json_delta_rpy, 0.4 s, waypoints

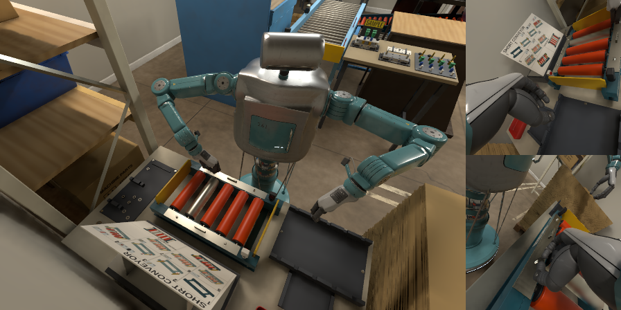R 324 -230 82, 0 1 -100, 17 99 1, 3, tips 17 33 106, 18 58 108, 6 43 69. L 479 241 247, 0 -1 -100, -71 70 -1, 20, tips 15 -29 125, 21 -64 125, 4 -64 125. Base. Camera 897 58 941, -62 -20 -76, -31 95 1

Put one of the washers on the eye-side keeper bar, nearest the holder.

{"right": {"position": {"x": -0.2, "y": 0.1, "z": -11.0}, "grip": 0.00, "thumb": {"thumb_x": 0.0, "thumb_y": 1.8, "thumb_z": -0.9}, "index": {"index_x": -0.3, "index_y": -1.4, "index_z": -0.4}, "middle": {"middle_x": -0.1, "middle_y": 0.0, "middle_z": 0.5}}, "left": {"position": {"x": 0.0, "y": -0.1, "z": -0.1}, "thumb": {"thumb_x": -0.1, "thumb_y": 0.4, "thumb_z": -0.4}, "index": {"index_x": 0.0, "index_y": 0.1, "index_z": 0.0}, "middle": {"middle_x": 0.0, "middle_y": 0.1, "middle_z": 0.0}}, "base": {"forward": -0.2, "left": 0.0, "turn_left": 0.0}}
